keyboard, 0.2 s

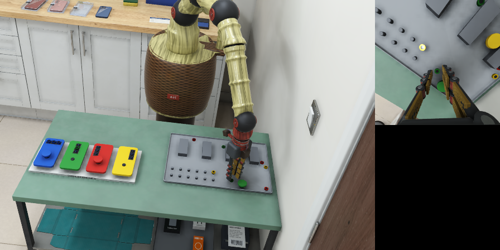R 298 1178 1184, 0 100 0, 79 0 62, 28. Base. Camera 1220, 6 62 78, 100 -9 0

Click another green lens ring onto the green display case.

> f13 s1
